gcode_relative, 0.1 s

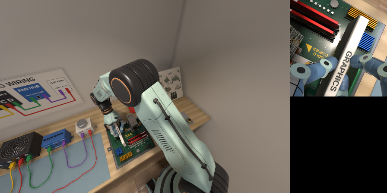R 366 185 109, -48 -11 -87, -2 99 -12, 23, tips 0 -10 148, 18 16 148, -18 17 149. Base. Camera 43 172 697, 63 -33 -70, -47 -88 0

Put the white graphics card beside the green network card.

G91 G1 X1.3 Y0.0 Z-0.8 A0.9 B-0.5 C-0.4 S8.1
